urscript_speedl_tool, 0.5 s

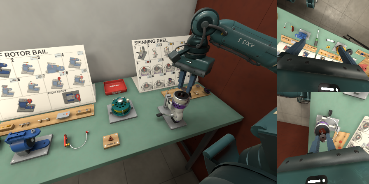R 172 255 354, 1 100 0, -67 0 74, 23. L -489 89 43, 0 100 0, -88 0 -48, 110. Base. Head -29 38. Camera 444, 0 62 79, 100 0 0

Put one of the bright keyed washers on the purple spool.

speedl(in_tool([0.021, 0.000, 0.020, 0.00, 0.00, 0.13]), a=5) # right
rq_move(224) # right
speedl(in_tool([0.000, 0.000, 0.000, 0.00, 0.00, 0.00]), a=5) # left
rq_move(0) # left
set_base([0.000, 0.000, 0.000])
set_head([0.00, 0.00])
